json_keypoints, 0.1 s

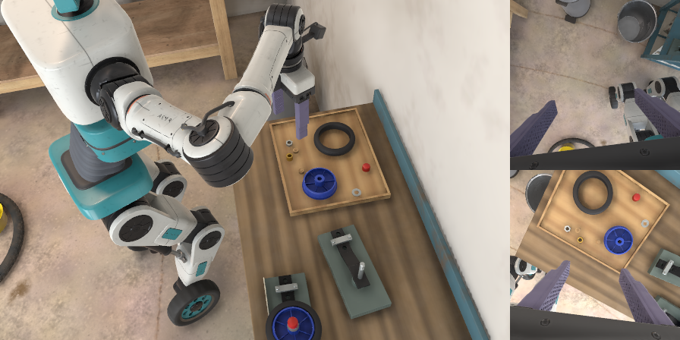R 341 -367 216, 0 0 -100, -7 -100 0, 82. L 319 315 253, 0 0 -100, 0 -100 0, 128. Base. Camera -67 -951 994, 27 53 -80, 81 -57 -10
{"right": {"points": [341.3, -366.7, 335.9, 344.3, -316.1, 215.7, 337.5, -417.9, 216.0]}, "left": {"points": [318.8, 315.1, 373.0, 318.8, 241.2, 253.0, 318.8, 389.2, 253.1]}, "base": [0.0, 0.0, 0.000]}

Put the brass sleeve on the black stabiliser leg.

{"right": {"points": [350.7, -350.3, 286.8, 354.9, -319.0, 167.0, 346.5, -380.4, 166.7]}, "left": {"points": [318.9, 315.4, 372.9, 318.9, 241.3, 252.9, 318.9, 389.3, 252.9]}, "base": [-0.1, 0.0, 0.000]}
